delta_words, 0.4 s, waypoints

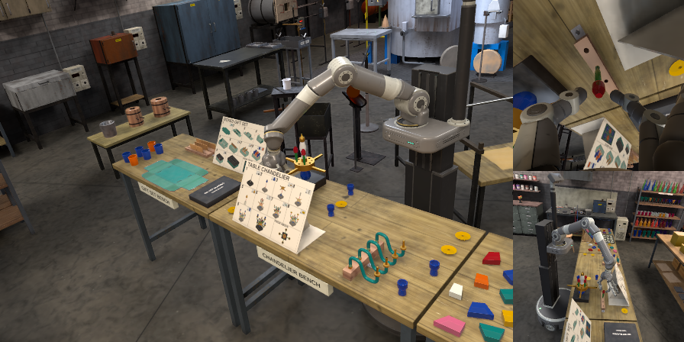R -49 966 1772, -10 96 24, -98 -5 -20, 37, tips 0 -31 175, 30 125 157, 0 29 178, -30 125 157. Base. Camera 1958, -6 46 89, 99 14 0

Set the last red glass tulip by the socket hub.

R left 1 down 19 tipaway 0 close 32t500517496i500495504m500476492r500495504 B500500500
